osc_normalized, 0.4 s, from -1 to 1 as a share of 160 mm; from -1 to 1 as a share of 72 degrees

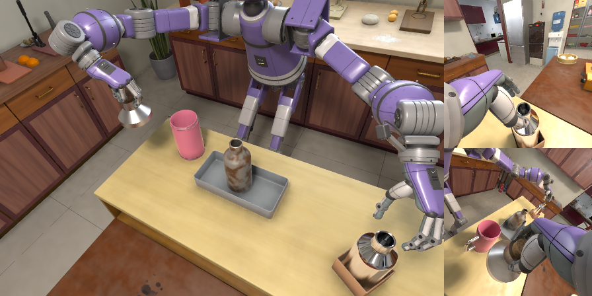R 604 -172 300, 0 0 -100, -17 99 0, 44, tips 15 17 125, 24 76 125, 6 76 125, -10 43 55. L 640 581 246, 42 -21 -88, -61 -79 -10, 60, tips 15 -10 124, 21 -84 125, 4 -84 125, -12 -85 122. Base. Camera 1003 462 786, -54 -41 -73, -52 85 -10

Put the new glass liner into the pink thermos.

[0.000, 0.000, 0.000, 0.000, 0.000, 0.000, 0.40, 0.000, 0.000, 0.000, 0.000, 0.000, 0.000, 0.000, 0.000, 0.000, 0.000, 0.000, 0.000, 0.031, -0.008, -0.047, 0.000, 0.000, 0.000, -0.20, -0.001, -0.008, 0.000, 0.000, 0.007, 0.000, 0.000, 0.013, 0.000, 0.000, 0.007, 0.000, 0.000, 0.000, 0.000]
